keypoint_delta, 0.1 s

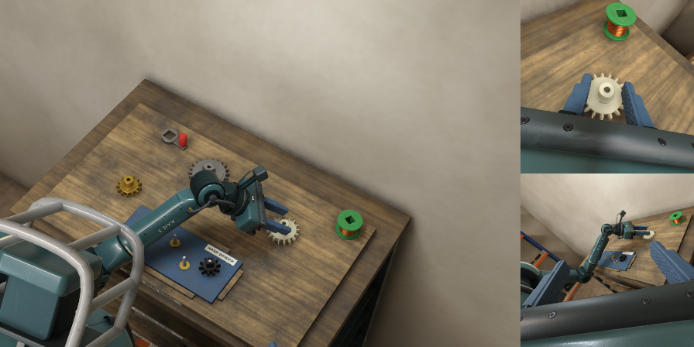R 144 1245 620, -24 17 96, 90 40 16, 110. L 138 1531 1080, 79 60 8, 10 0 -99, 42. Base. Camera 1589, 5 78 62, 100 -6 0

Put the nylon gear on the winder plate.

R500500500 L501509500500500495499500504 B500500500
